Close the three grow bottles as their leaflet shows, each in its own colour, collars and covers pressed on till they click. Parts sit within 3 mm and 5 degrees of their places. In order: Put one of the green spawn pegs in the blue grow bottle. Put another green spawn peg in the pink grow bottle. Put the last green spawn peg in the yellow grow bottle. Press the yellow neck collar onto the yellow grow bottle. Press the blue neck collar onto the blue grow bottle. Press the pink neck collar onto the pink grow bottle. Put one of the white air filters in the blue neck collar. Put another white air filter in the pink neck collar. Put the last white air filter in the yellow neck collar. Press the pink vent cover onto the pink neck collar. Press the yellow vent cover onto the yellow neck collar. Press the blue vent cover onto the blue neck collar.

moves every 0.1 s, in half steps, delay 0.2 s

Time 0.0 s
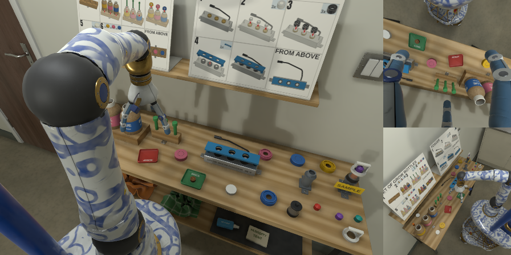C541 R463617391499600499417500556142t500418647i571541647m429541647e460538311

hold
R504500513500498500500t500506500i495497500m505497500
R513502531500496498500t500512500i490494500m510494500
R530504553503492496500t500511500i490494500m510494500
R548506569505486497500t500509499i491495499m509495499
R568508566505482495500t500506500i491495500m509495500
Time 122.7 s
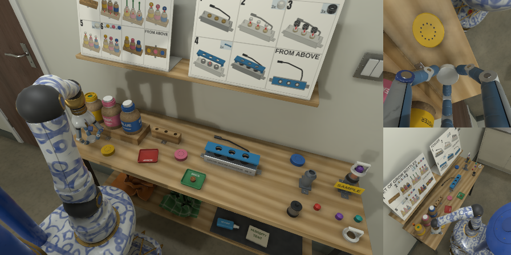C541 R387670429501600501401501484036t500475646i523514646m478513646e411576357

R486400550
R485404556500498502500m512493495
R485408564
R486416573500500500500
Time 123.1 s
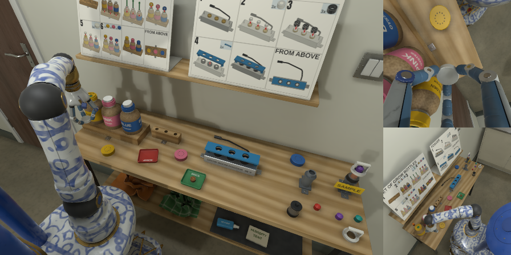C541 R384648438501600500401501484036t500475646i523514646m478513646e411577360

R488430585
R491446590
R493466578500502500500
R494482560
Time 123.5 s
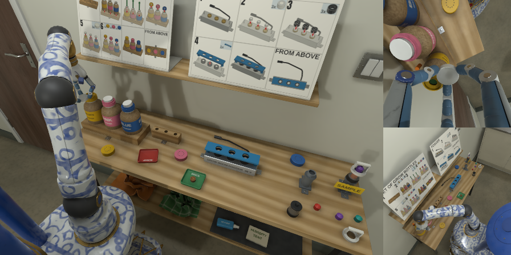C541 R382632454500600500401500483036t500475646i523514646m478513646e410581375

R498494534
R500500512500500500500
hold
R500500500
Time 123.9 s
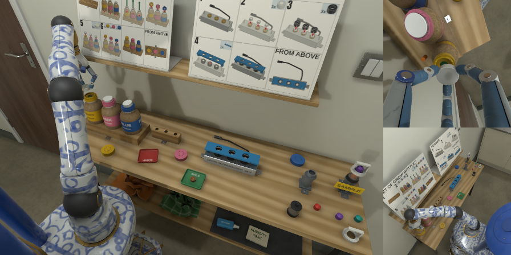C541 R381628464500600500401500484036t500475646i523514646m478513646e407589391

R502502502
R503512507500500498500
R505526509
R505534509
R505534507500500498500
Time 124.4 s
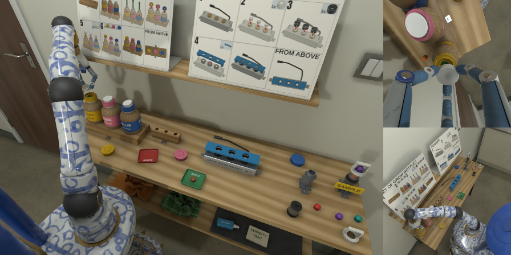C541 R381629465501600500401501484036t500475646i523514646m478513646e407589391

R503528505
R502522502
R500510500
hold
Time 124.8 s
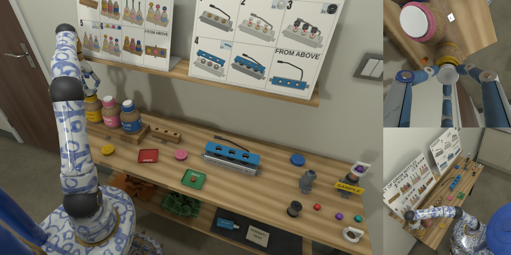C541 R382636466502600499401502484036t500475646i523514646m478513646e407589391

hold
Rt500506498i493495498m506497498
R500502500t500501500i499500500m501500500
Rt500499500i501501500m499500500
Rt500499500i502501500m499501500
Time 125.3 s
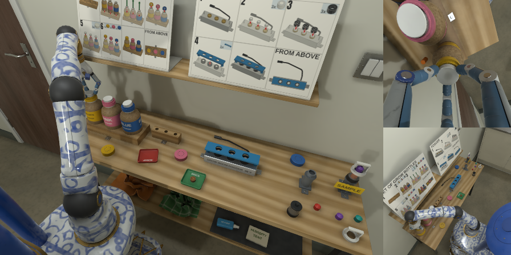C541 R382637466502600500401502484036t500474646i523514646m478513646e408589391

Rt500498499i502501500m499501499
Rt500498500i502501500m498502500
Rt500491500i507504500m493504500
Rt500486500i512507500m488507501
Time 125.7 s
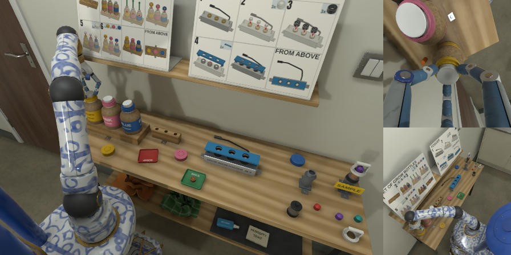C541 R382638466502600500401502484040t500472647i525515646m476514646e408589391

Rt500483500i515508500m484509500
Rt500487500m487507500
hold
Rm496502500
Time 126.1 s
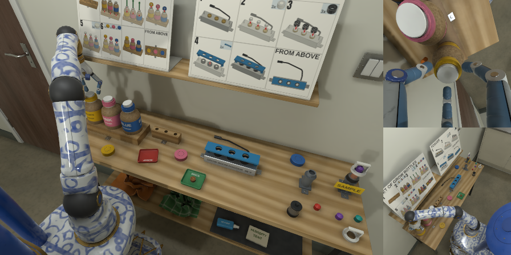C541 R382638466502600500401502484065t500459647i535521646m466520647e408589391

hold
hold
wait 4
R500490500
R500474498
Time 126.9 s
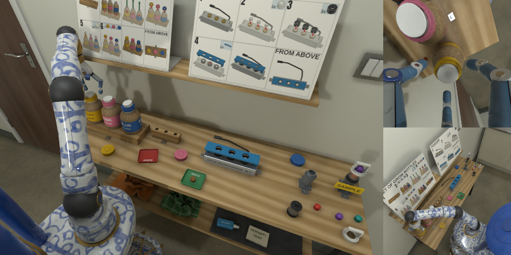C541 R382638466502600500401502484081t500451647i542524646m458524646e408589391

R504462488
R510460475502500498500
R525466456504500499500
R547476435504500499500
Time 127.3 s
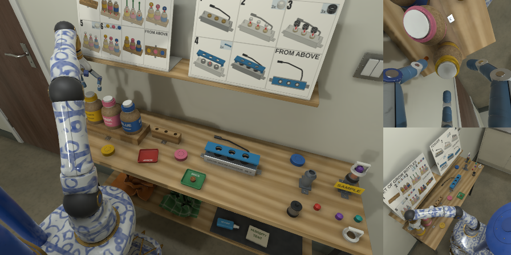C541 R383632465502600500401502484081t500451647i542524646m458524646e407589391

R565486423502500498500
R573498423502498498500
R577508427
R581512428
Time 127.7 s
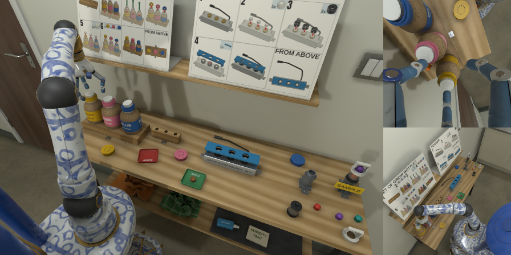C541 R393628451503600503401504484081t500451647i542524646m458524646e412581375

R582516432
R582522434498498500500
R585528441
R586534443
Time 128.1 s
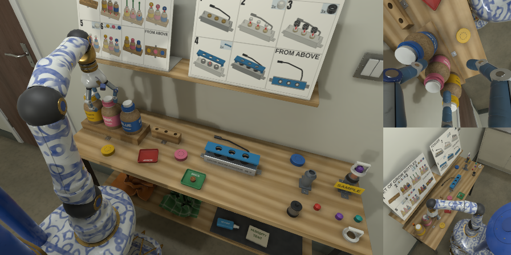C541 R410631437503600504402503483081t500451647i542524646m458524646e413576355

R587538449
R586542455498498500500
R589546462
R592548468
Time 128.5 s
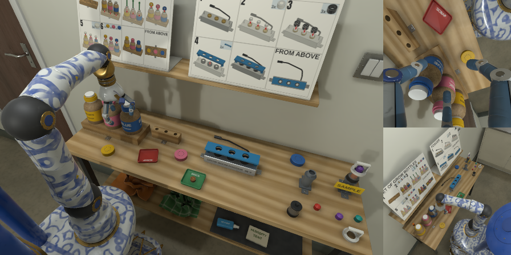C541 R428639425502600504402503482081t500451647i542524646m458524646e412575343

R593548475
R594548481498502500500
R594550485496502499500
R593550487
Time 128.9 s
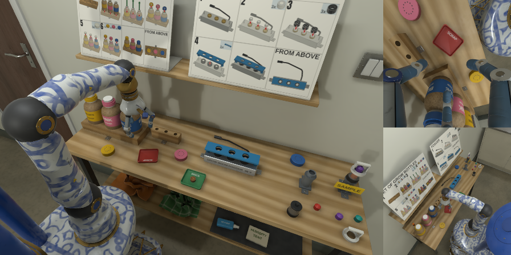C541 R447649419501600504402502481081t500451647i542524646m458524646e413575342

R593552487498502498500
R593550489498502500500
R593550489496502499500
R591550490
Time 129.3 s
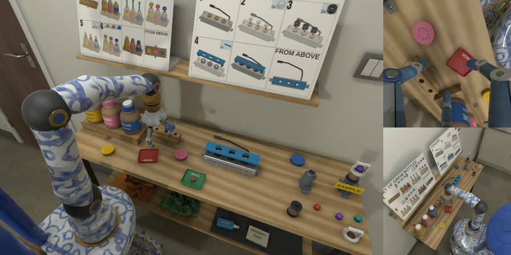C541 R467660416500600502402501483081t500451647i542524646m458524646e418576351

R581544491498502498500
R562532494
R537520498
R516508499
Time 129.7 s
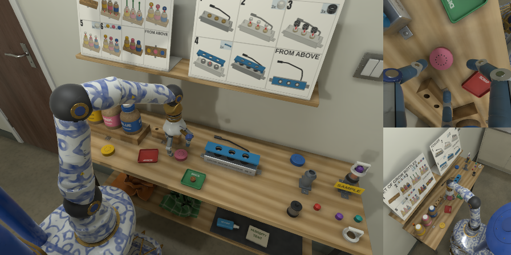C541 R484669414500600500401500484081t500451647i542524646m458524646e427578361

R504502501
hold
hold
R498512502t500505500i496498500m504498500
R498528502t500504500i495497500m505497500
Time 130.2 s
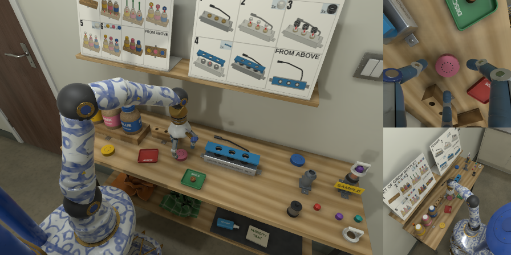C541 R488671413501600500401501484081t500451647i542524646m458524646e430579364

R500536502t500502500i498499500m502499500
R500536502t500502500i498499500m502499500
R500532502t500507499i493496499m507496499
R500526500t500502500i497499500m503499500
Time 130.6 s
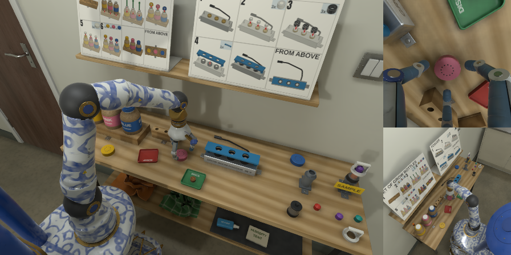C541 R488676414501600500401501484073t500455647i538522646m461522646e431580366

R500516500i501501500m500500501
Rm497502501
hold
Rt500499500
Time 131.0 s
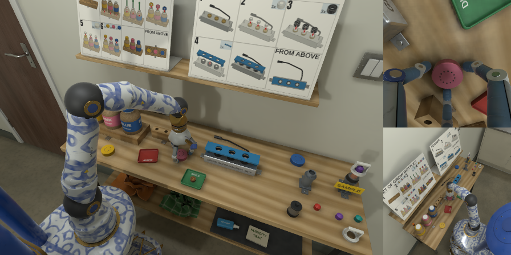C541 R488682414501600500401501484067t500458647i535521646m464521646e432580367

Rt500503500i498499501m503498500
Rt500505500i496498501m505497500
Rt500505500i496497500
Rt500505500i495497500m505497500
Rt500505500i495497500m505497500
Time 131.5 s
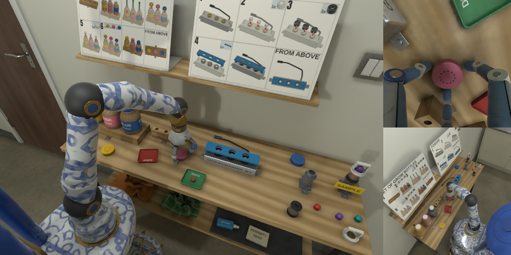C541 R487682414501600500401501484066t500459647i536521647m465521647e432580367

Rt500505500m505497500
Rt500502500i499499500m505497500
Ri498499499m502499499
Rt500513496i483490494m516491494
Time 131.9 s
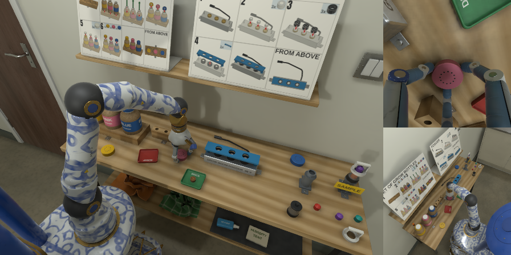C541 R487682414501600500401501484055t500465647i532519647m470517647e432580367

Rt500525490i469482485m529483485
R500496500t500533485i461477477m537478477
R498476500
R496452501m536479477
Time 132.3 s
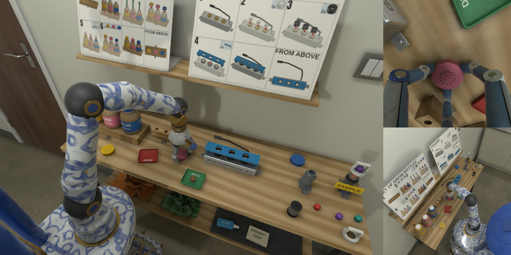C541 R487682414501600500401501484051t500467646i530518646m472516646e432580367

R479430507t500531486i463477478
R461414516
R442412523500500502500
R431418527502500502500
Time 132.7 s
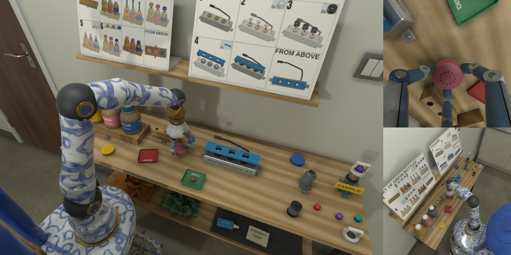C541 R485671415501600500401501484050t500467646i529518646m473516646e429579364

R424424530
R420426532
R418430533502500502500
R418432533i464476478m536480478
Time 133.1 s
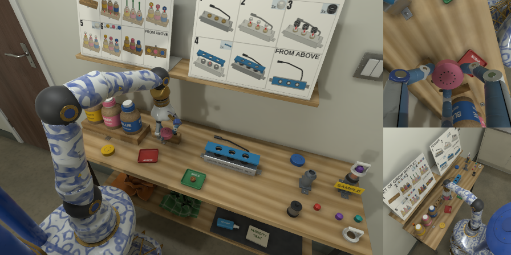C541 R470653421501600501401501484050t500467646i529518646m473516646e422576356

R415432535
R413434536502500502500
R413442538
R410448542
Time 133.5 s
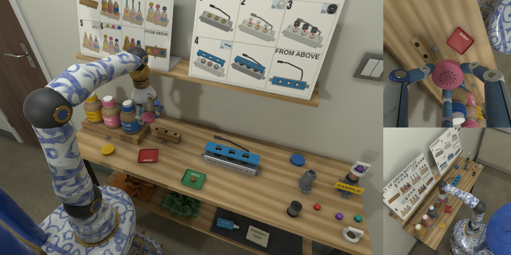C541 R452639428501600502401501484050t500467646i530518646m473516646e418576353

R407460548
R405470549
R402480553
R404486557
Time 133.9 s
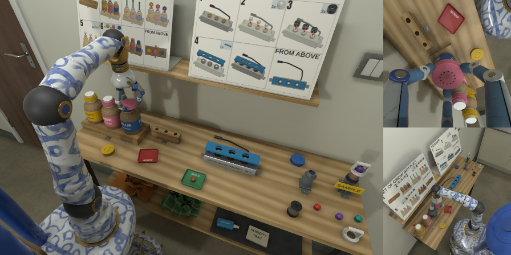C541 R434629437501600502401501484050t500467646i530518646m473516646e416576355

R407490560498500502500
R411492559
R429496549498500502500
R451498537
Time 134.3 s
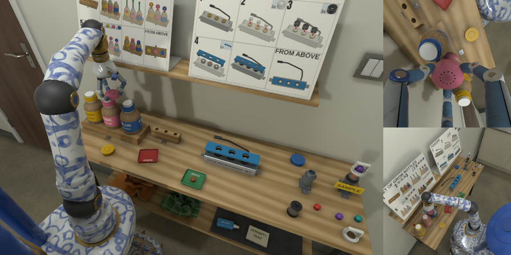C541 R414626449501600501401501484050t500467646i530518646m473516646e416578366

R476498520
R493498507500500500500
hold
R500500500
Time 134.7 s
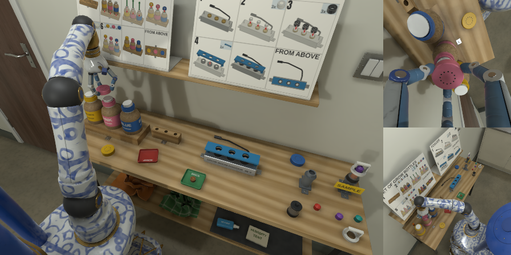C541 R405625455501600500401501484050t500467646i530518646m473516646e414581376

R500504502
R503518507
R506534511
R506542511
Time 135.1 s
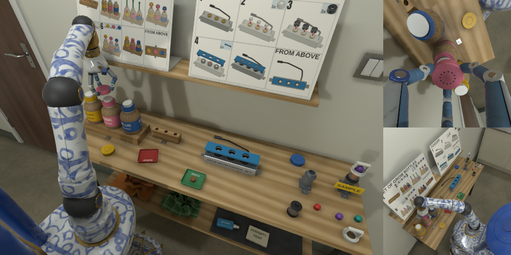C541 R405626455501600500401501484050t500467646i530518646m473516646e414581377

R503542507
R502538502
R500532500
R500526500
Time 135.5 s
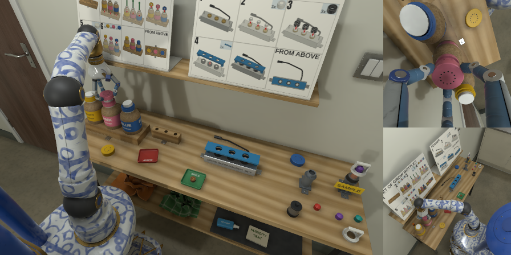C541 R406635457501600499401501484050t500467646i530518646m473516646e414582377

R500524500
R500522500
R500530500
R500528500i463478478m536479478
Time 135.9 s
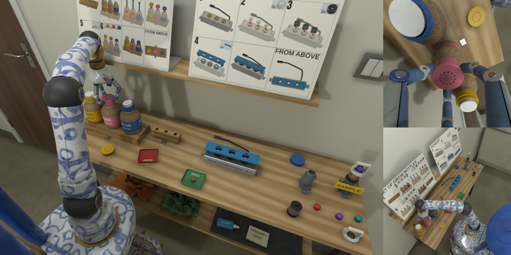C541 R406639457501600500401501484050t500467646i530518646m473516646e414581377

hold
R500516502
R500508500
R500506500
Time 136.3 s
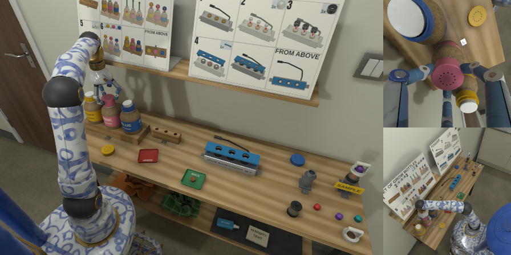C541 R406639457501600501401501484050t500467646i529518645m473516646e414581376

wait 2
R500506500t500524490i471483486m528483485
R500504500t500508498i489494497m511494497
Rt500499500i500500501m500500501
R500504500t500499500i501500500m499500500
Rt500499500i501501500m499501500
R500500500t500498500i501501500m499501500
R500482500t500495500i504502500m494503500
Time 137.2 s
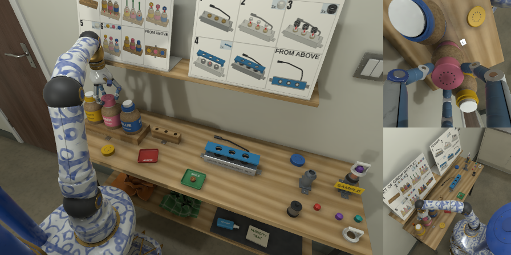C541 R406639457501600500401501484054t500465646i531519646m471517647e414581377

R499466496t500487500i511506500m487507500
R495460481502500500500m488507500
R488464464504500501500i507503500
R483482443504498499500
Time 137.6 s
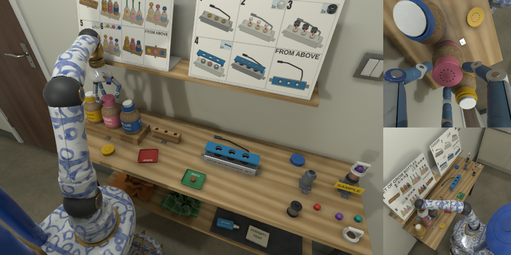C541 R406636457501600500401501484066t500459646i535521646m466520647e414581377

R479504430
R484536424500498500500
R493560430
R502576436
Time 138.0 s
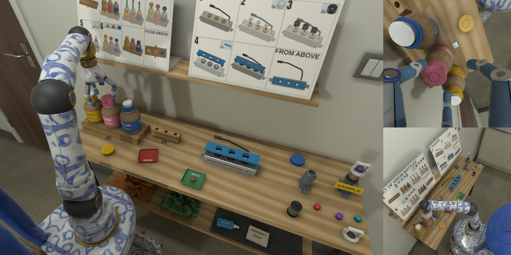C541 R402632446501600503401502483082t500451646i542524646m458524646e413577364

R507582442498500502500
R512586449496500501500
R514586454
R514586454498502500500
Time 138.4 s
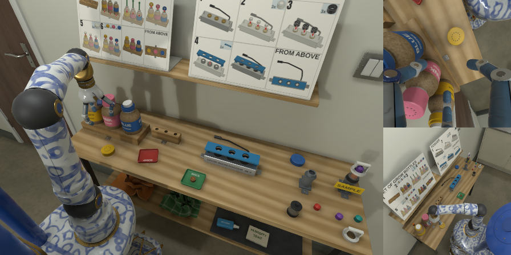C541 R402647433501600502402501483082t500451646i542524646m458525646e412575351

R513580456498502500500
R510564465
R508544477498500500500
R504522488
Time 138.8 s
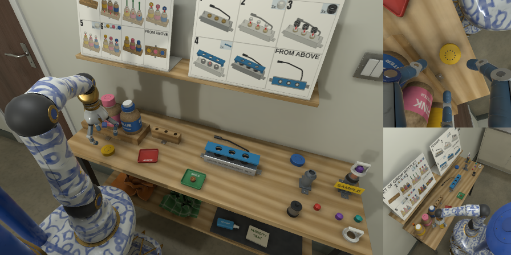C541 R405665423500600501401500484082t500451646i542524646m458525646e412575346

R501508496
hold
hold
R502512500t500503500i497499500m502499500
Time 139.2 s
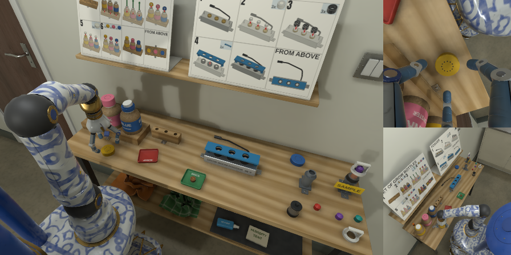C541 R406671420500600500401500484082t500451646i542524646m458525646e412575346

R502528500t500505500i496498500m504497500
R500536498
R498536498t500504500i495497500m505497500
R500532498t500511498i485491497m515492497
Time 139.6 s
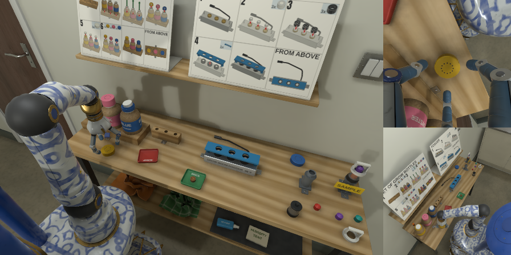C541 R406674420501600500401500484078t500453646i540523646m459524646e412575347

R500526500t500502500i497498500m504498500
R500514500t500498501i503502501m497502501
hold
hold
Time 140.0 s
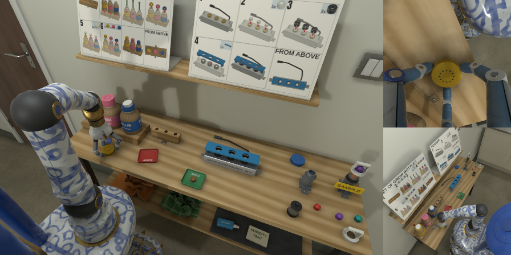C541 R406681419501600500401500484057t500462645i530517645m469518645e413575350

hold
Rt500503500i497498500m503498500
Rt500505500i496497500m505497500
Rt500505500i496497500
Rt500505500i496497500m505497500
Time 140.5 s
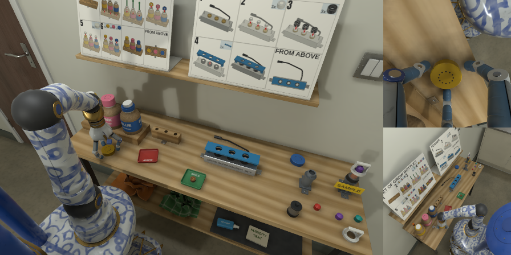C541 R406682419501600500401501484070t500457647i537521647m463522647e413575351

Rt500505500i495498500m505497500
Rt500505500i495498500m505497500
Rt500505500i495498500m505497500
Rt500506498i492495498m509495497
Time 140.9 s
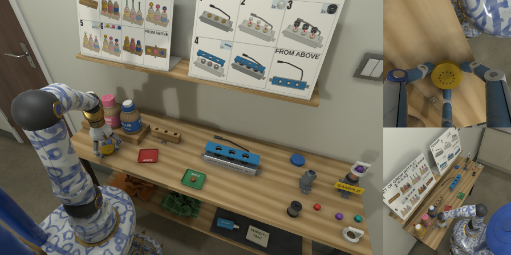C541 R406682419501600500401501484057t500464647i532518647m469518647e413575351

Rt500518493i478487490m524486489
Rt500529487i465480480m536479479
R500496500t500531486i462479477m538478476
R500478500
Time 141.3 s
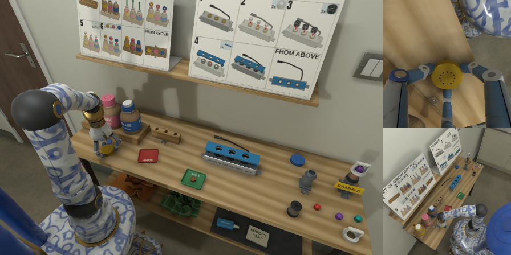C541 R406682419501600500401501484052t500466646i530517646m471517647e413575351

R498454502i463479478
R490426513
R479408527
R470406538
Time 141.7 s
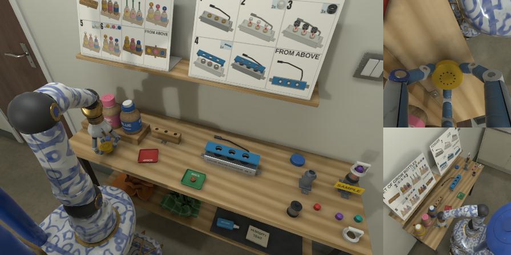C541 R405675420501600500401501484050t500467646i529517646m471517646e412575348

R462406546500502500500
R459410552
R456412556
R456416560500500500500
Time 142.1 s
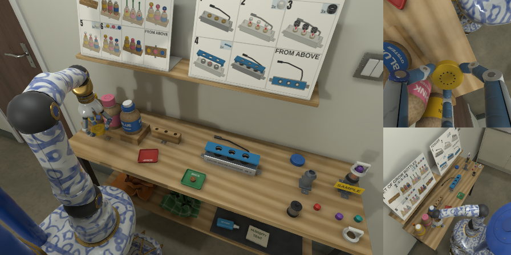C541 R399655428501600500401501485050t500467646i529517646m471517646e412575348

R457418566
R458426574
R460434583
R465448590
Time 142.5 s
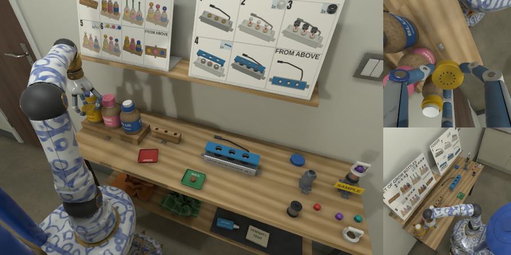C541 R390637441501600500401501484050t500467646i529517646m471517646e412577360

R469458592
R475474579
R482484558500500502500
R491494531
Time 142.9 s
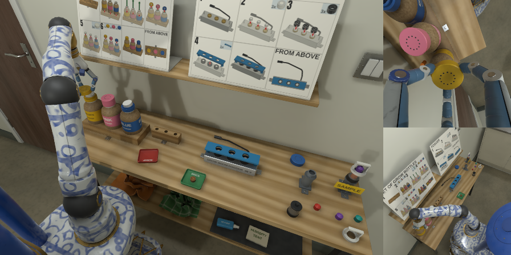C541 R383626459501600500401501484050t500467646i529517646m471517646e409584382

hold
R500500502
hold
Ri462480477m537479477
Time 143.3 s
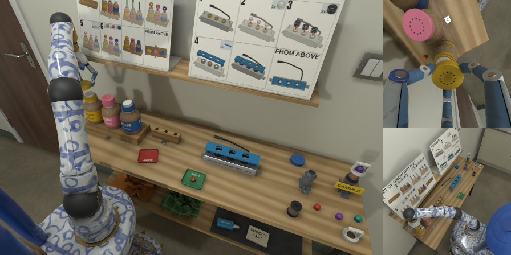C541 R381625464500600499401500484050t500467646i529517646m471517646e406590392

R502504500
R503518505
R506534511
R506542511
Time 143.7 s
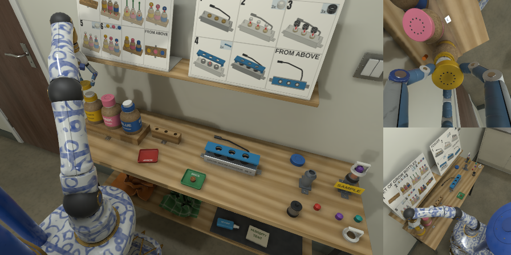C541 R381626464500600499401500484050t500468646i529517646m471517646e406590392

R505542507
R502536502
R502532502
R500526500
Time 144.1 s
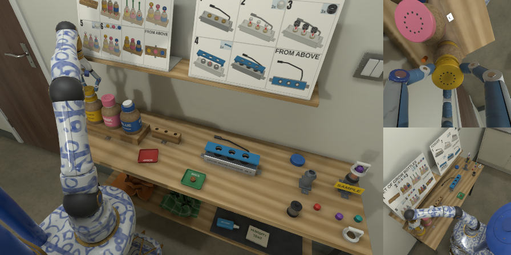C541 R382634466500600499401500484050t500468646i529517646m471517646e407589391

R500524500
R500522500
R500530500
Ri464479479
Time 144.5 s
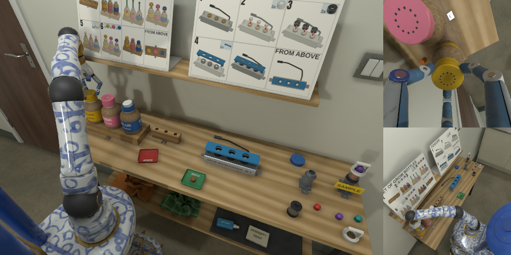C541 R382639466500600500401500484050t500468645i529517646m471517646e408589390

hold
R500516502
R500506502
R500506502
